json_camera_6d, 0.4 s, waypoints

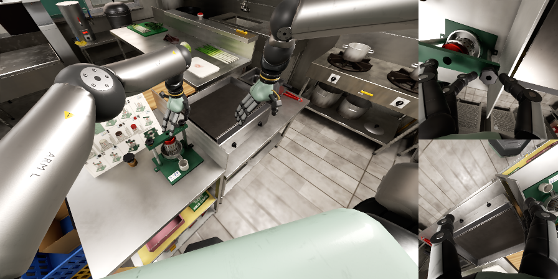R 183 -94 582, 0 63 78, -97 18 -15, 126, tips 0 -75 145, 23 74 147, 0 74 147, -23 74 147. L -130 -86 712, 0 63 77, 58 -63 52, 40, tips 0 29 145, 23 -91 138, 0 -28 147, -23 -92 137. Base. Camera 726, 0 -63 -78
{"right": {"position": [0.183, -0.094, 0.582], "rotation": [0.236, 0.754, -0.613, -0.972, 0.183, -0.149], "gripper": 0.126, "thumb": [0.000, -0.075, 0.145], "index": [0.023, 0.074, 0.147], "middle": [0.000, 0.074, 0.147], "ring": [-0.023, 0.074, 0.147]}, "left": {"position": [-0.130, -0.086, 0.712], "rotation": [-0.812, -0.452, 0.369, 0.583, -0.627, 0.516], "gripper": 0.040, "thumb": [0.000, 0.029, 0.145], "index": [0.023, -0.091, 0.138], "middle": [0.000, -0.028, 0.147], "ring": [-0.023, -0.092, 0.137]}, "base": [0.000, 0.000, 0.000]}

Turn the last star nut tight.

{"right": {"position": [0.183, -0.094, 0.582], "rotation": [0.236, 0.755, -0.612, -0.972, 0.184, -0.148], "gripper": 0.126, "thumb": [0.000, -0.075, 0.145], "index": [0.023, 0.074, 0.147], "middle": [0.000, 0.074, 0.147], "ring": [-0.023, 0.074, 0.147]}, "left": {"position": [-0.130, -0.086, 0.712], "rotation": [-0.949, 0.241, -0.202, -0.314, -0.737, 0.599], "gripper": 0.039, "thumb": [0.000, 0.030, 0.145], "index": [0.023, -0.102, 0.129], "middle": [0.000, -0.029, 0.147], "ring": [-0.023, -0.102, 0.129]}, "base": [0.000, 0.000, 0.000]}
